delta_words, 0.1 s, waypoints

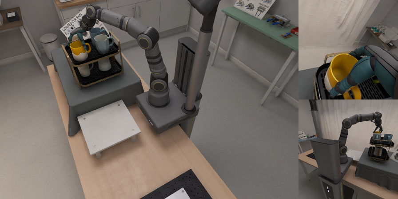R -408 583 935, -12 94 -32, -94 0 34, 81, tips 12 -12 103, 18 91 104, 3 90 105. Base. Camera 1095, -1 74 67, 100 1 0

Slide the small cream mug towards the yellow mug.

R left 1 up 48 away 11 close 6t500516503i499489503m500494500 B500499500
